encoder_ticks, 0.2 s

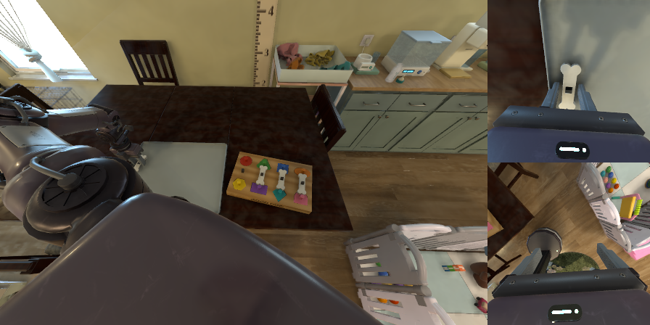R joints -15 131 9 107 -66 34 123, 430 -407 301, 0 0 -100, 0 -100 0, 110. L joints 85 98 -127 62 -52 19 -91, 194 722 19, 0 0 -100, 47 -88 0, 36. Torso joints 885. Base. Head 35 55. Camera 113 43 670, 47 33 -82, 57 -82 0
1873,3537,2146,3266,1293,2434,3450,110,3018,3157,598,2751,1460,2267,1008,36,885,0,0,2048,2443,2674

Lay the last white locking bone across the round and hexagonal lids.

1872,3537,2147,3266,1293,2434,3450,110,3017,3155,597,2748,1461,2269,1008,20,885,0,0,2048,2441,2674
